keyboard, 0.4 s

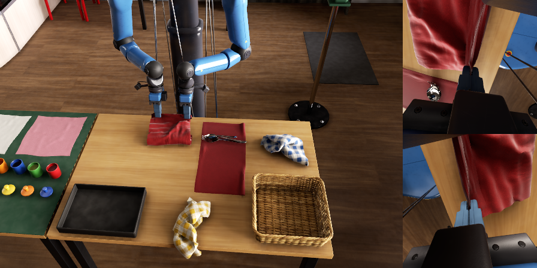R -238 1100 1206, -2 98 -20, -10 -21 -97, 5. L -102 1098 1189, -2 98 -20, 10 20 97, 3. Base. Camera 1156, -2 72 70, 100 3 0

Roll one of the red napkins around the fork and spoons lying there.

R> d1 f4 w6 x1 L> d1 f4 w7
